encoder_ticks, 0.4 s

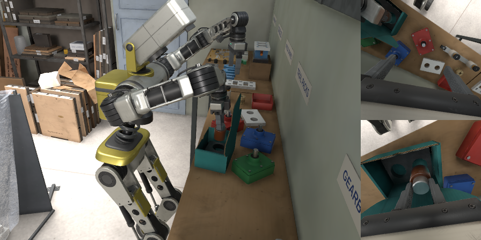R joints 115 -3 -106 97 -75 73 -80, 356 87 143, 14 -1 -99, 9 100 0, 36. L joints 126 59 -90 102 -64 115 -112, 371 289 336, 0 0 -100, -34 94 0, 110. Torso joints 401. Base. Camera 465 -952 718, -23 85 -47, 96 27 1
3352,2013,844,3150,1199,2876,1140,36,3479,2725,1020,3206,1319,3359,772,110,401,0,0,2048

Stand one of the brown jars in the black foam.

3308,1986,780,3150,1149,2811,1167,0,3480,2724,1020,3205,1320,3359,772,110,401,0,0,2048
